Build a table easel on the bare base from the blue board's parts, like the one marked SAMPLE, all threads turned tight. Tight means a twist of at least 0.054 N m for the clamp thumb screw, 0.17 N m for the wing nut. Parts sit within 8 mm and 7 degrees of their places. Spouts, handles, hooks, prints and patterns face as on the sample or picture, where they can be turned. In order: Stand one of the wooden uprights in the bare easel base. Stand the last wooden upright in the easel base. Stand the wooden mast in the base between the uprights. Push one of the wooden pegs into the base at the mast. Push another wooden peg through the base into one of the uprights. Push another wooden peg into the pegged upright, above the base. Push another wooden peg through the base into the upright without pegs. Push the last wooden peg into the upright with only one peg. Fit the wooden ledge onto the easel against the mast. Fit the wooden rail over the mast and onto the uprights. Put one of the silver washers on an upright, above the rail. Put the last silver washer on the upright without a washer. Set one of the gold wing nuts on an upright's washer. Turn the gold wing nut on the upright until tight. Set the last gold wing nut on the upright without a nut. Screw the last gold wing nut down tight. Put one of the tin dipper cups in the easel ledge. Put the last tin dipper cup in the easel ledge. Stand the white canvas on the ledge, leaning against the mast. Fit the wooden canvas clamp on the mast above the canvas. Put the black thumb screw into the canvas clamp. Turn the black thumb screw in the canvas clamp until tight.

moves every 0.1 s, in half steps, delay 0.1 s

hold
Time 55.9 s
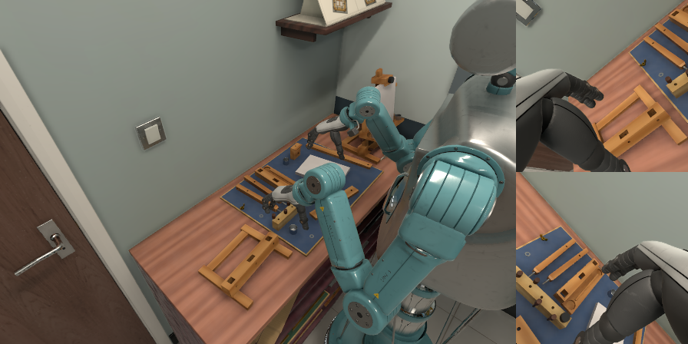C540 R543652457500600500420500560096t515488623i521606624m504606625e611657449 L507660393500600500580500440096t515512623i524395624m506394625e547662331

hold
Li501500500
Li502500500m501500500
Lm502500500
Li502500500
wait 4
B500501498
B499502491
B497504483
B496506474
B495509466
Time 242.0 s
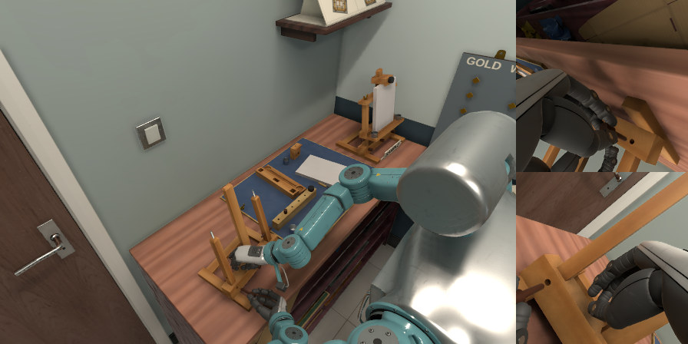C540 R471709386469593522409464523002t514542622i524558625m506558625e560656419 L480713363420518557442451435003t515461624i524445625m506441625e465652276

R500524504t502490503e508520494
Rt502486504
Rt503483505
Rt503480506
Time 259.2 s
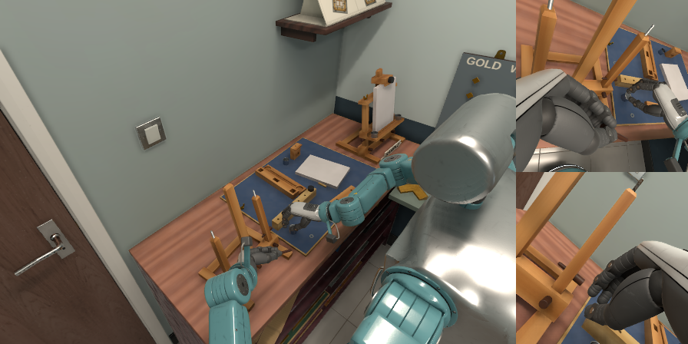C540 R510698416460591513423459548008t515535625i524558625m506558625e602670449 L497666366581535547558444441001t516459623i523447624m505438625e490642257

R487502483498500500500 L480508461507494490500
R487502483498500500500 L478508461508494492500
R480504475496502502500 L469510446511494485500
R472506466492502502500e468508474 L455514421515490479500
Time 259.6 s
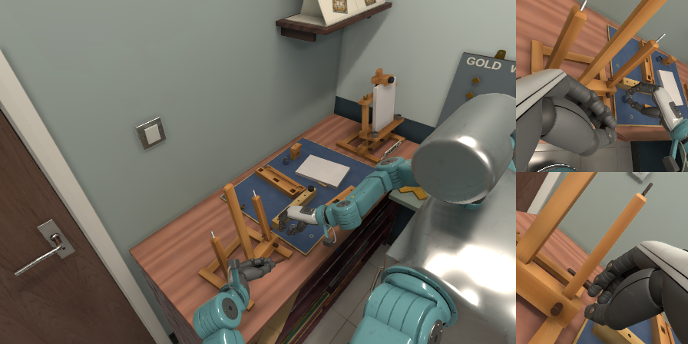C540 R508699413460591512423459549008t515535625i524558625m506558625e599671446 L493667358581526552557443440001t515459623i523448623m507438625e498652252

R465506456492502502500e460506468 L446522409519488475500
R463508456494502500500 L445528419517488475500t499488496i499500500m499511495
R464508464 L443540459509486479500
R464508474500504498500 L440556504499486484500
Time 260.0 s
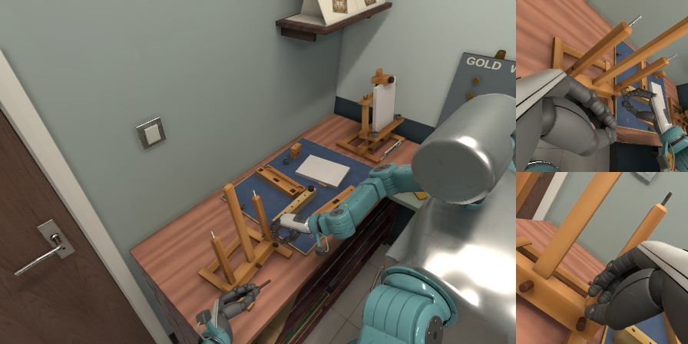C540 R501700404459591508424461552008t515535625i524558625m506558625e591673440 L482670342579506561552442438001t515459623i523448623m506438625e512665250

R465508486504506496500 L438570536493486486500
R466508496506508494500 L437576548489484487500
R468506502510508491500 L437576552489482489500
R470506508512506491500 L437576554489482489500
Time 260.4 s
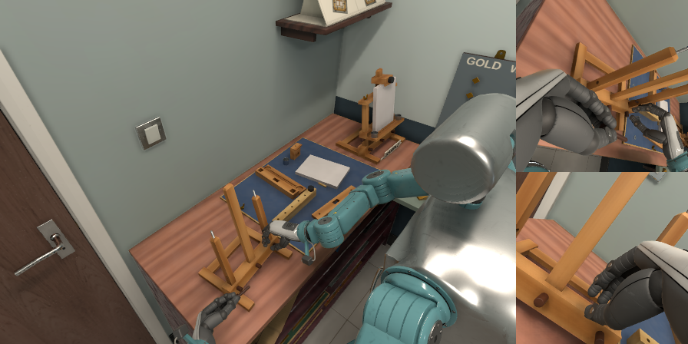C540 R493702401462592511425462555008t515535625i524558625m506558625e584673432 L469684346572499569551434445001t515459623i522447624m506438625e506668256

R473504510512506491500 L437574554487482489500
R479504509510506493500e475482483 L439572554487484491500
R486504507506504496500 L452558543490486493500
R490502505504502498500 L468538530494490494500
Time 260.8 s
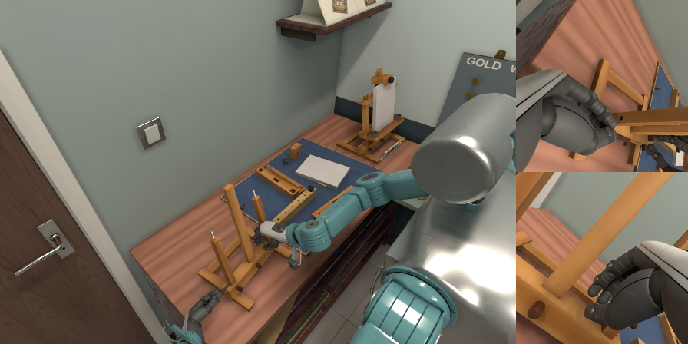C540 R488703403469593520426463556008t515535625i524558625m506558625e578670427 L455699358564499577551426457001t515459623i522447624m506438625e498673269

L485520515
R498500500 L494508506498498500500
hold
hold
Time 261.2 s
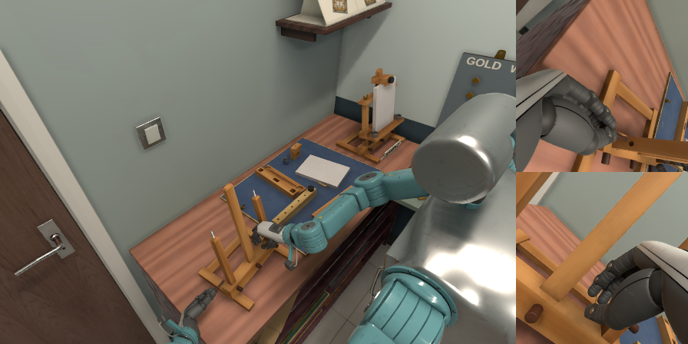C540 R487704404470593522426462556008t515535625i524558625m506558625e576669426 L451705362560500580551423461001t515459623i522447624m506438625e496675275

R496508502
R494518504500500498500
R492526506
R492528506 Lt499489496i500501500m500512494
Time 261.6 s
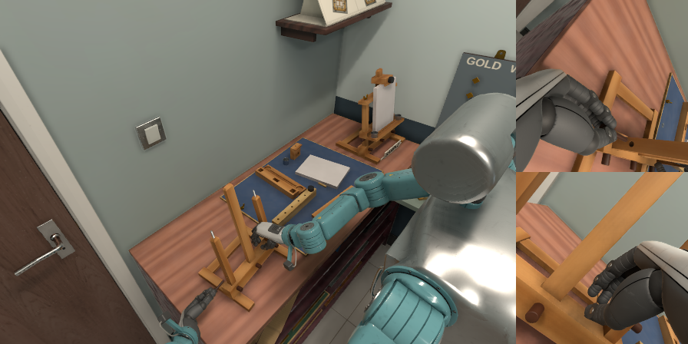C540 R486705404470593522426463556008t515535625i524558625m506558625e576670426 L451705362560500580551423461001t515459623i522447624m506438625e496675275

R496526504
R500526502
R500526502t500495501
R500526504t500492502
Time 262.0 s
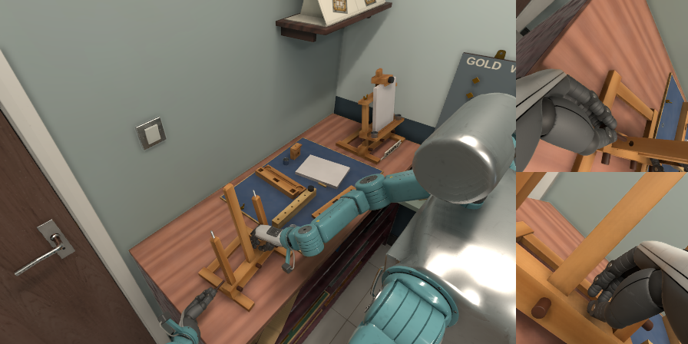C540 R485709405470593522426462555002t515542622i524558625m506558625e577671425 L451705362560500580552424461001t515459624i523447624m506438625e496675275

R500522504t500488503
Rt500484505
Rt500481506
Rt499479506
Rt499477506
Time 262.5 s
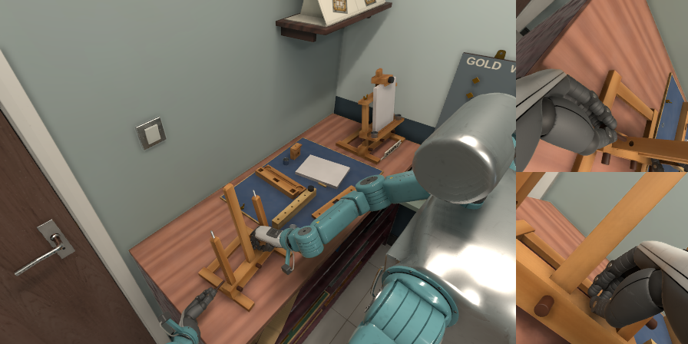C540 R485710405469592522426462555000t516546621i524558625m506558625e577671424 L451705362560500580551424461001t515459624i523448624m506438625e496675275

Rt499475506 L502500502500498500500
Rt499473506 L506500504502496498500
Rt499471506 L510502507504494498500
Rt499470506 L513502511504492498500
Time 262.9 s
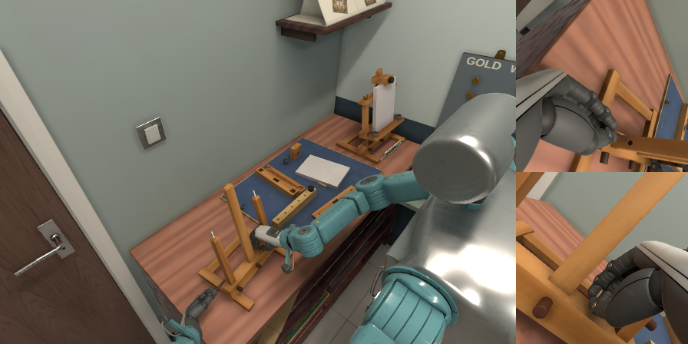C540 R484710405469592522426462555000t516544621i524558625m506558625e577671425 L452705363559499581552423462001t515459624i523448624m506438625e497675274

Rt499468505 L513502511
Rt499467505 L509500512
Rt499466505 L509500513
R506522498500500496500t499465505 L511500515
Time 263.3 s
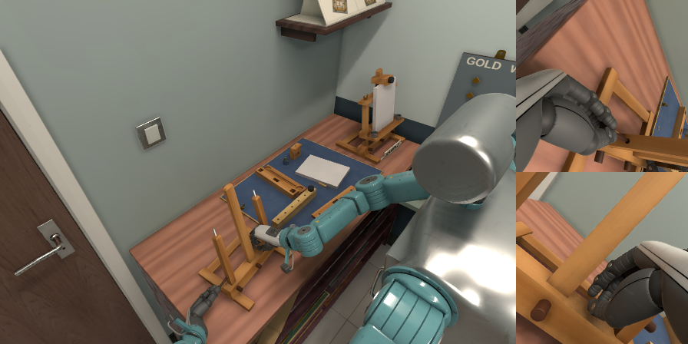C540 R484710406469592523426461555002t516542622i524558625m506558625e577671425 L454705364556498583552424462001t515459624i523447624m506438624e499676273

Rt499464504 L513502519
Rt498463504 L513502521
Rt498462503 L515500523
Rt498462503 L517502523
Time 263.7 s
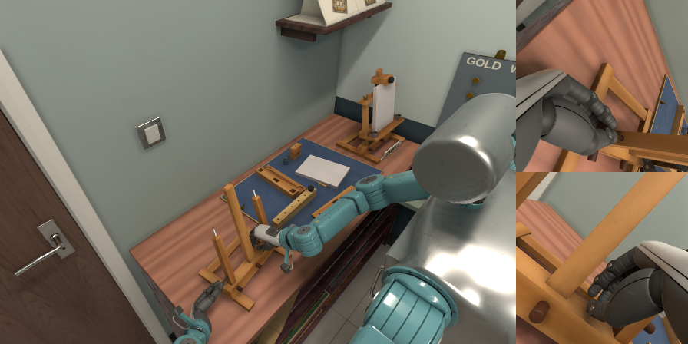C540 R484709406469592523427461555003t516540623i524558625m506558625e577671425 L456704368556497583553424462002t515460624i523447624m506439624e499677273

Rt498462502 L517502523
Rt498461502 L511502519
R508526496 L507504514t503487495i499504498m500501501
L507504512
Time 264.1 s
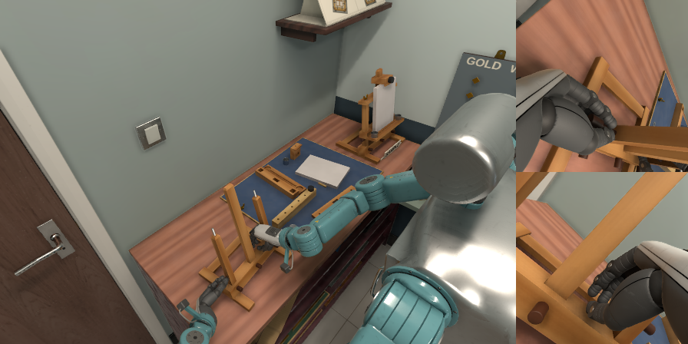C540 R484709406469592523427461556005t516539622i524558625m506558625e577671425 L459704371556497583552424462000t513457623i523447624m506448620e500678274

Rt498461503
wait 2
L502504506t505478490i499508497m500504498
Rt498462503 L502502506t507469482i498513494m500509495
Lt507469482m500510495
